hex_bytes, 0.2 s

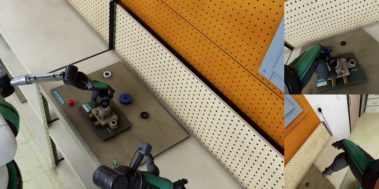R 135 827 472, 29 56 78, 82 28 -50, 96, tips 15 -12 123, 21 106 124, 4 106 125, -13 107 122, -28 104 102. L -65 1152 973, 25 93 -25, -72 1 -69, 20, tips 16 -22 107, 17 -69 108, 6 -44 63, -10 -42 56, -22 -41 51. Base. Camera 1261, 6 74 67, 100 -8 0

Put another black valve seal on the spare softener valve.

8008008008008008000008008008008008008008008008008008008008008008007968288058097F87F6F3D800800800800800800800800800800800800800800800800800800
